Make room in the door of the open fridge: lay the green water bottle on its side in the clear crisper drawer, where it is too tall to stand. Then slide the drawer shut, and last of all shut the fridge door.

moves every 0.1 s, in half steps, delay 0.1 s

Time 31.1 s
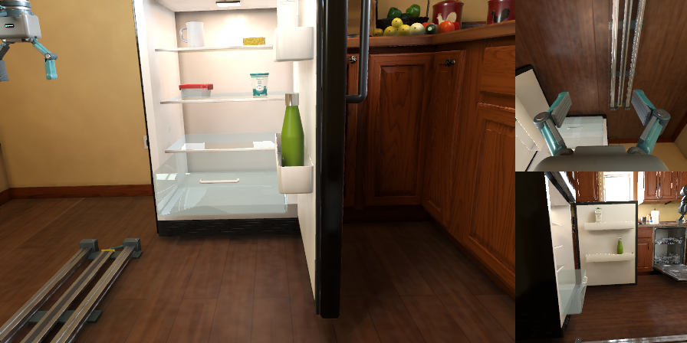C515 R375507466500600500400500503096e365457444

hold
B502500500
B507500500
B514500500
B522500500
B529500500
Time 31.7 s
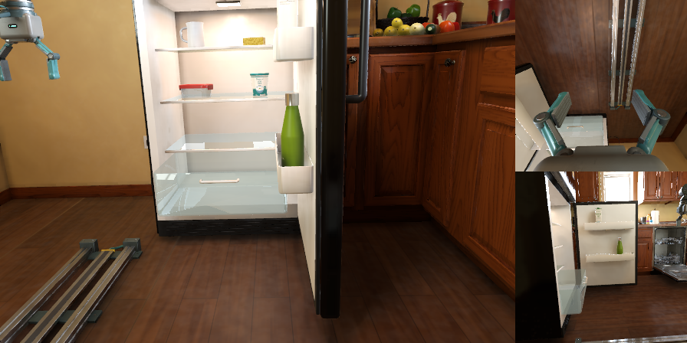C515 R375507470500600500400500503096e365457447

B536500499
B542500499
B548500499
B554500500
B559500500
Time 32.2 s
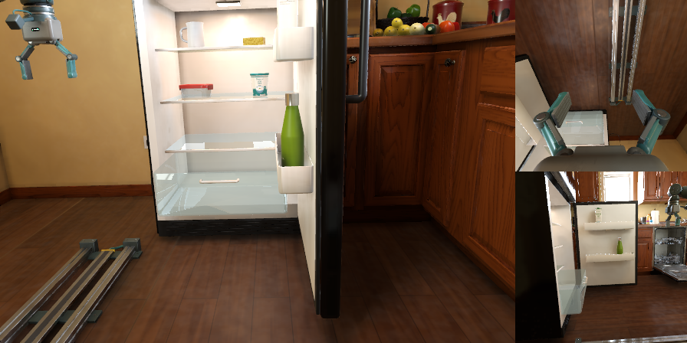C515 R376507491500600500400500503096e366457466

B562500499
B566500499
B569500499
B571500500
B572501499
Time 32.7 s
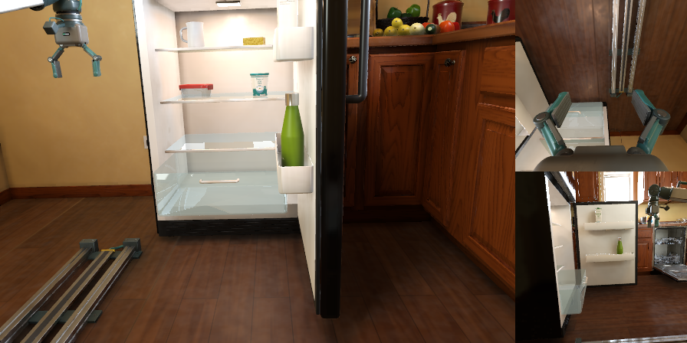C515 R377507526500600500400500503096e367457500

B573501499
B574500499
B573500500
B572500499
B569500499
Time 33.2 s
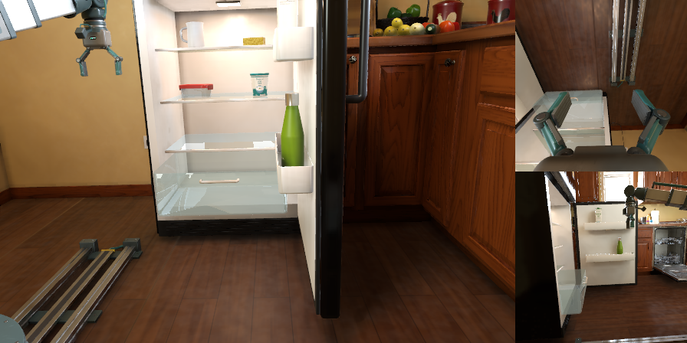C515 R379507569500600500400500504096e369457547

B566501499
B563501500
B559500500
B554500499
B548501499
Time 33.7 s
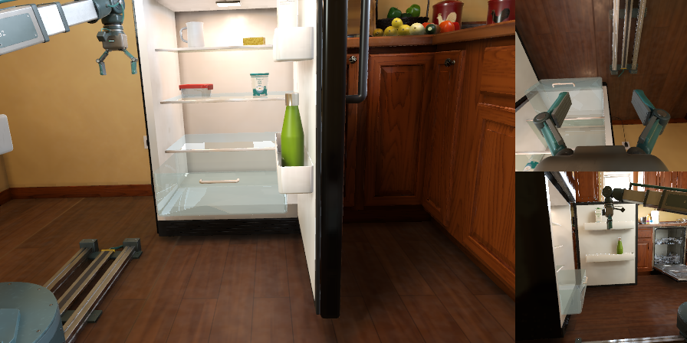C515 R380507599500600500400500504096e370457574

B542501500
B536500500
B530500500
B523500499
B516500500
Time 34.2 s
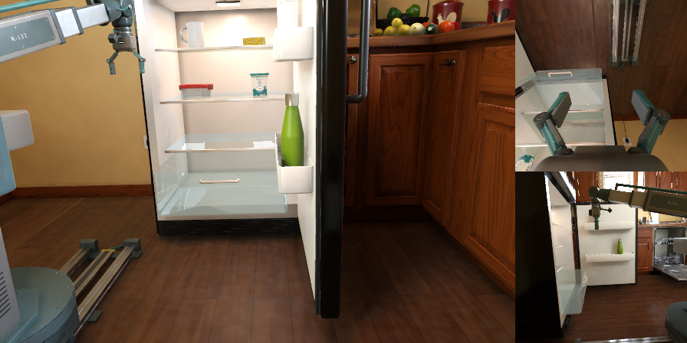C515 R381507620500600500400500504096e371457598

B508500500
hold
hold
hold
hold
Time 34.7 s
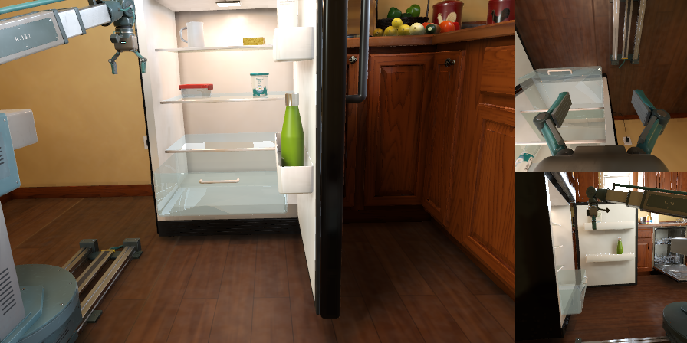C515 R381507622500600500400500504096e371457600

hold
R507504496499498498500
R515508490495496496500
R533516478490490491500
R549524468485486485500
R569534453479478479500
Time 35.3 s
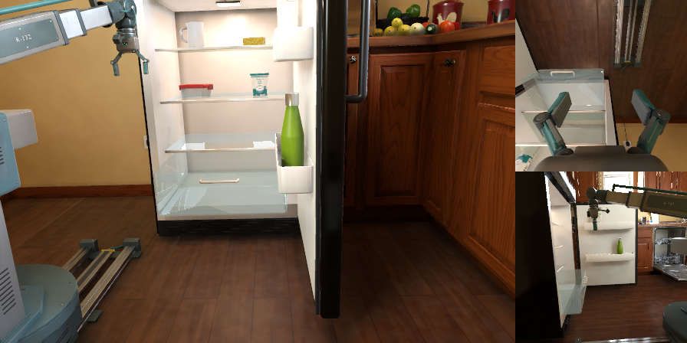C515 R386509619505600496400505499096e373459599

R587542442472474473500
R605550430467468470500
R617554425464466465500
R622558420462464464500
R624558421461462462500
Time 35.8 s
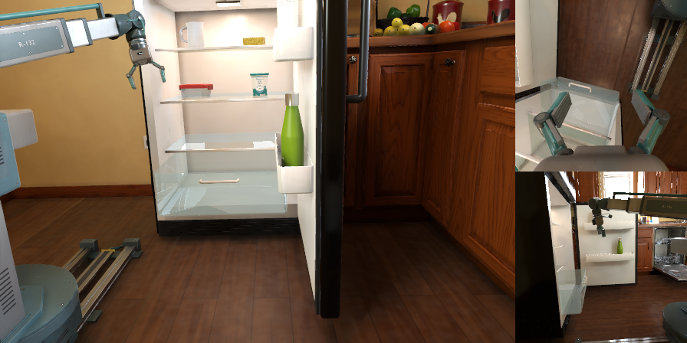C515 R407520605529593477406523474096e380471596

R622556420461462462500
R622556420461462462500
R624556421461462462500
R624556421460462464500
R624556423460462464500
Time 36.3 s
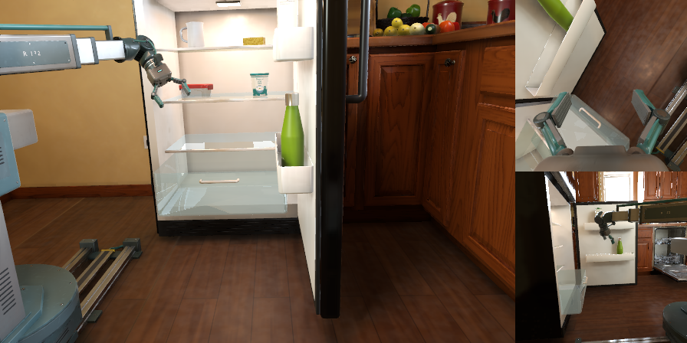C515 R434532588559572465426533442096e387491586

R622556422461462462500
R622556422463462462500
R621556424463462462500
R621556424462462464500
R621556424460462464500
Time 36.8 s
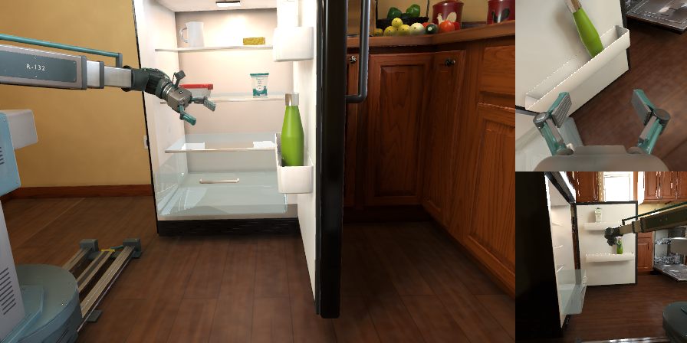C515 R458543572582546467451530418096e394510574

R621556424460462464500
R619556426462462464500
R613554430464462465500
R603552436467464468500
R588546446472470473500
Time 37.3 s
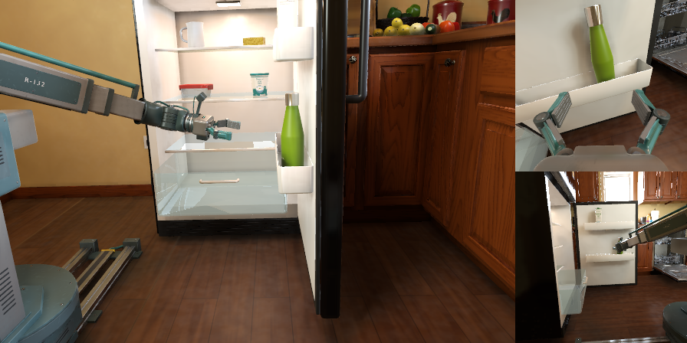C515 R483554556597515483481513403096e408535554

R570538458479476479500
R550526470485484485500
R533518480490490491500
R518510488
hold
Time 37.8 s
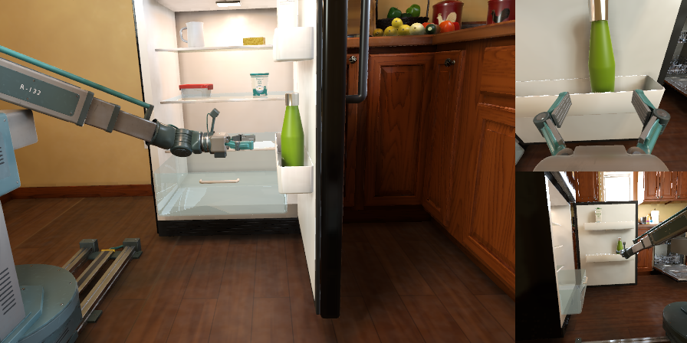C515 R496561549600501496496501400096e419549540

hold
hold
R508500500
R521502500
R544506498
R565508498
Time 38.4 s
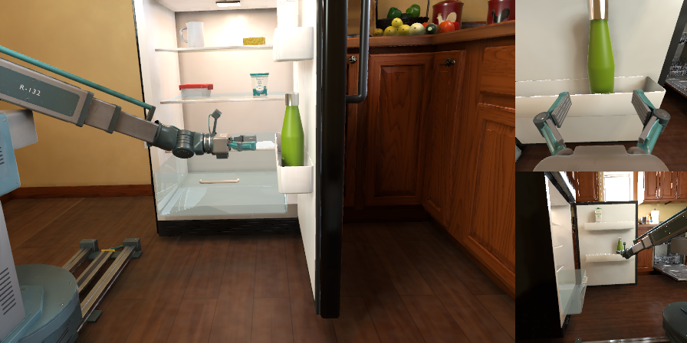C515 R498561548600500497497500400096e423550539

R584510497
R590510496
R590508496
R582504496
R571502497
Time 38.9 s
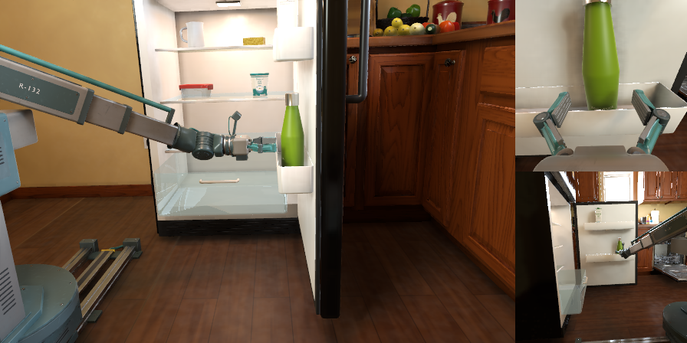C515 R514563548600500497497500400096e437553540

R561500498498498499496
R544500498
R529500500500500500467
R515500500
R508500500
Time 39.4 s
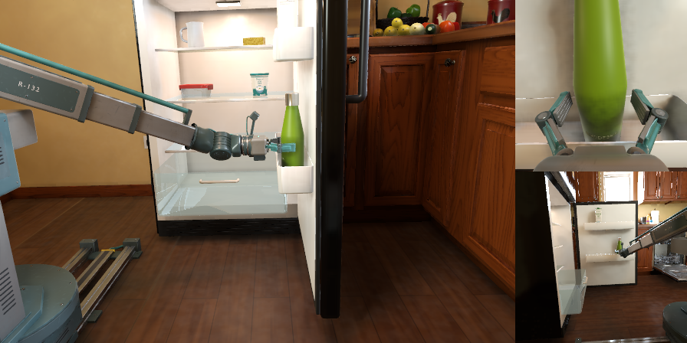C515 R527563547600500497497500400084e449553540

R504500499
hold
hold
hold
R500490500
R500476500
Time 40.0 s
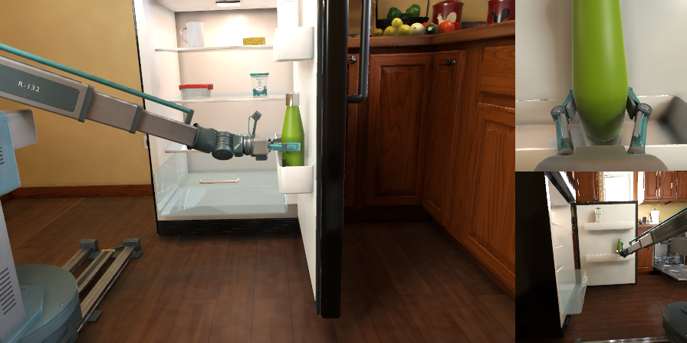C515 R527563547600500497497500400071e449553540

R500448500
R500426500
R500410500
R498410499
R498424499
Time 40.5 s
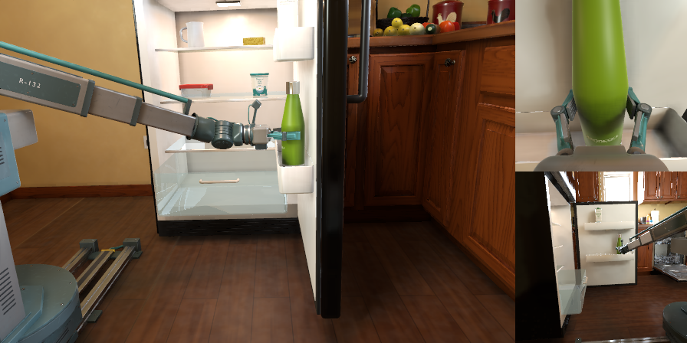C515 R528553547600501497497500400071e449544540

R498446499
R500472500
hold
hold
R500498500
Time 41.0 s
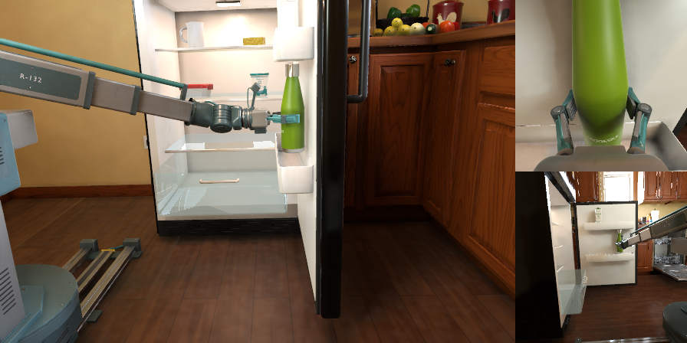C515 R527542547600500497497500400071e448535539

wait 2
R492498500
R481500501
R460500501
R441500504
R416498511
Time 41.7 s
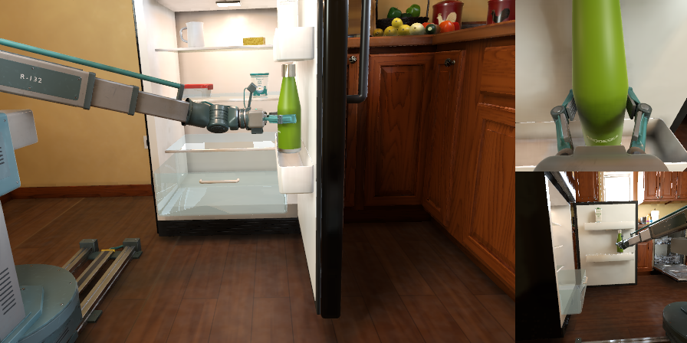C515 R523542547600500497497500400071e446535539

R400498522501498504500
R392500542501498511500
R393504563501498517500
R398512590504498524500
R403520608504498530500
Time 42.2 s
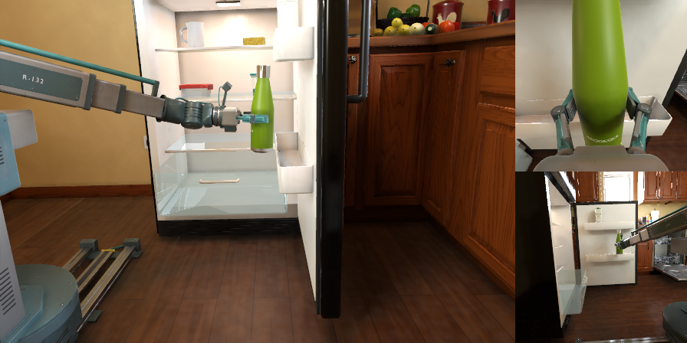C515 R500543557600509498498501400071e423531546

R409530624506496539500
R413540631505494543500
R416548634506494545500
R418552635507494548500
R418556635507494550500
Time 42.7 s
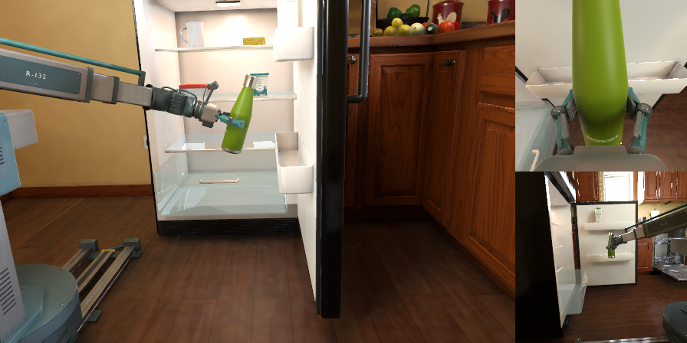C515 R483550582594535501499504400071e412525563

R418556635507494550500
R418556637507494550500
R418556637507494550500
R418556635507494550500
R420554635507494550500
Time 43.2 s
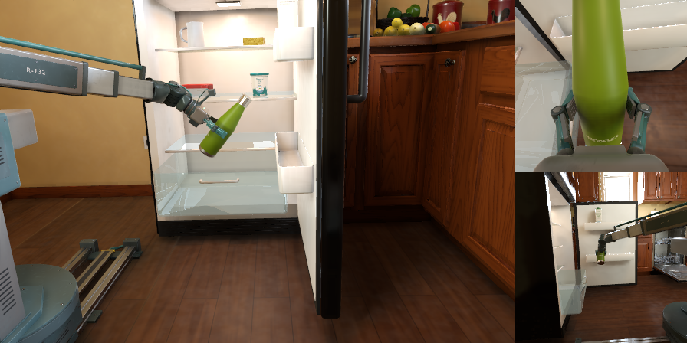C515 R465563611575566507501509400071e407520586

R420554635509494550500
R420554635509494550500
R418552635509494548500
R419552633507496548500
R421554633507496548500
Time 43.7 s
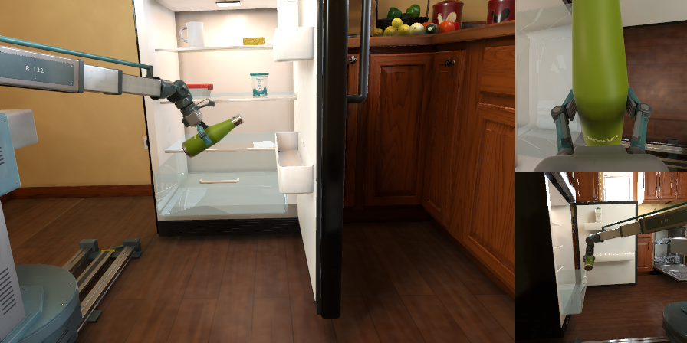C515 R447575640546588514501515401071e407520609

R425556633505496547500
R435564627506496543500
R446572618506496539500
R464588606505498533500
R477600595504498528500
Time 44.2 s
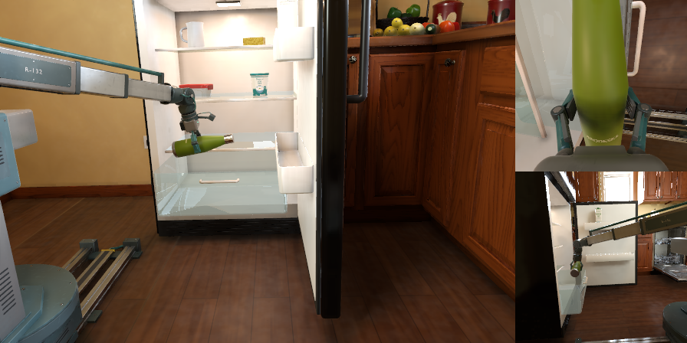C515 R432588667515597519499519402071e410527633

R492612581503500519500
R499620568502500515500
R502626552502500509500
R503628540502500507500
R503626528
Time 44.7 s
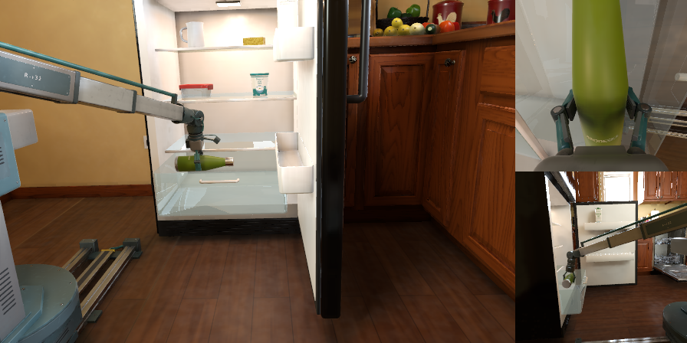C515 R430614683502598520497520402071e417548649

R501626519
R501620513
R499612510
R500598506
R499584504
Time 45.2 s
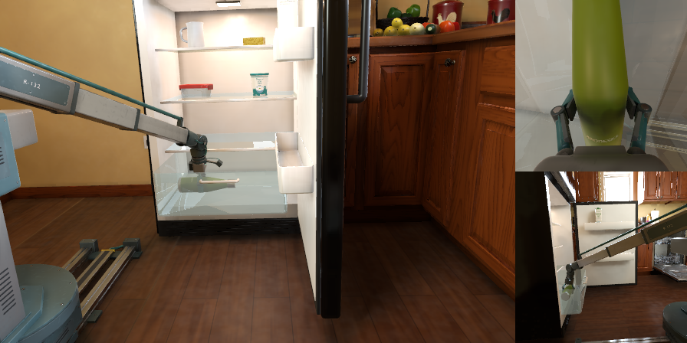C515 R430642687501598521497521402071e419577655

R499566502
R500552500
R500536500
R500522500
R500512500
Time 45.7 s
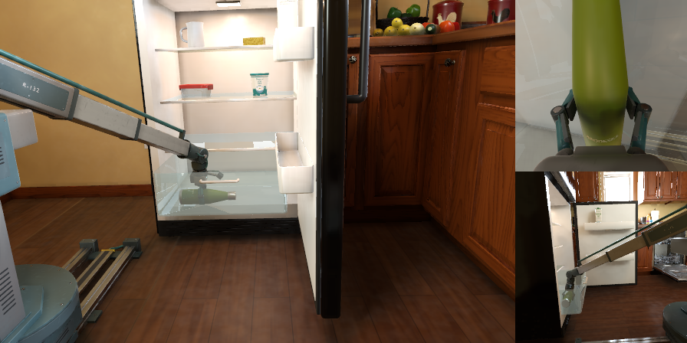C515 R430654687501598521497521402071e419587655

R500508500500500500521
hold
hold
hold
hold
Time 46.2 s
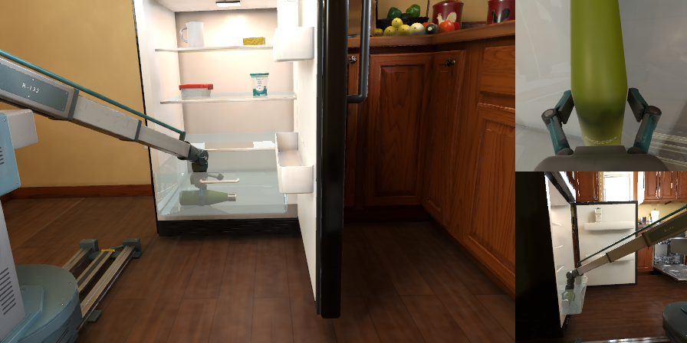C515 R430655687501598521497521402091e419588655

hold
hold
hold
hold
R501494498500500500504
R499484496
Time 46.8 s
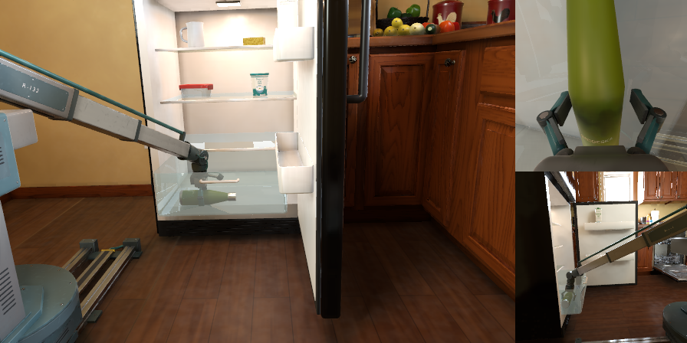C515 R430655687501598521497521402092e419588655

R500462492
R500440485
R500410479
R499384475502500501492
R500362469504502499500
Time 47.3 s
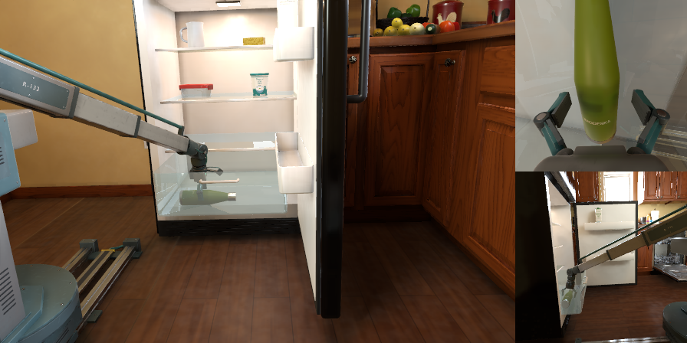C515 R430643684501598521497521402096e418575652

R500352465509504498480
R502350457513508497500
R504358449518510497478
R511380430521512498500
R519406412524512496470
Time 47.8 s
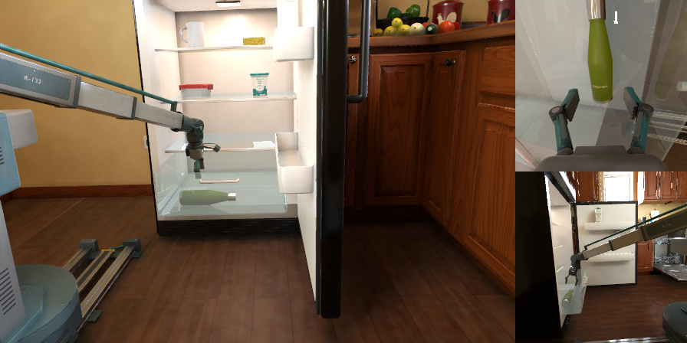C515 R431615677503596528493528404070e416553641

R532440388526514497500
R538470372526514495471
R542502364526516495500
R541526370526514497477
R536552388524514496500
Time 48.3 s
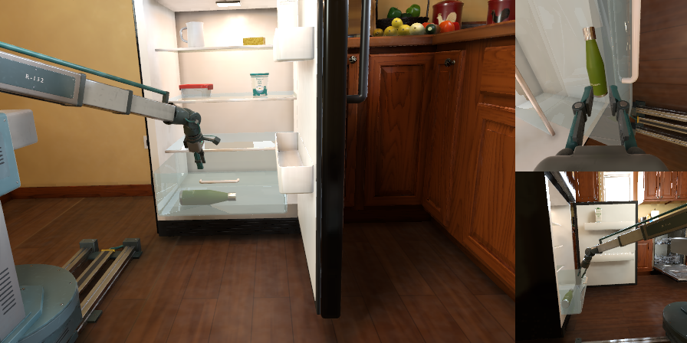C515 R438603650510588546484547413021e418546602

R532572409519512497489
R523586440516510496500
R517590469513508497495
R510580494
R507564510504504499500
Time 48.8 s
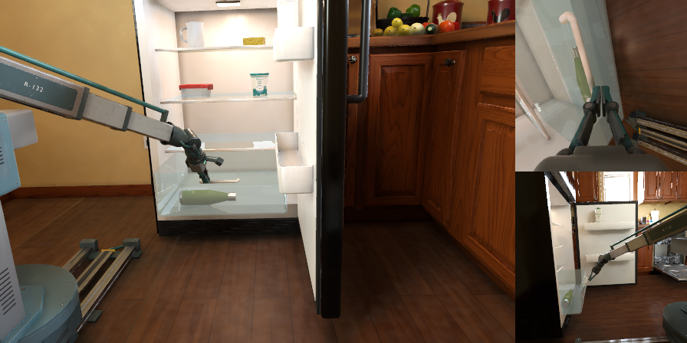C515 R443619635516581557479559422000e419564586

R503542518
R501526517
R499512510500500500500
hold
R499502502
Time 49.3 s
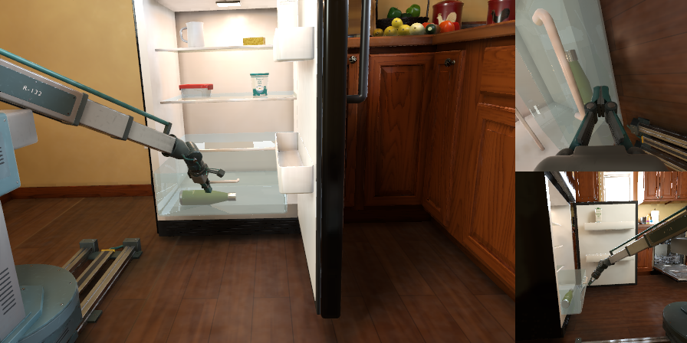C515 R444627638516580558478560423000e419569589

hold
hold
R501500504
R502498509
R501498517
R501500527
